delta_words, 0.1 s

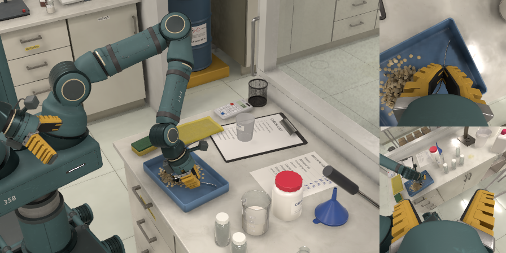R -345 736 1010, 80 60 11, 10 4 -99, 87. L -31 1085 1258, 43 90 -2, -4 0 -100, 0. Camera 1127, -2 57 82, 100 4 0

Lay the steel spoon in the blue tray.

R right 0 L left 1 down 13 near 1 tipaway 0
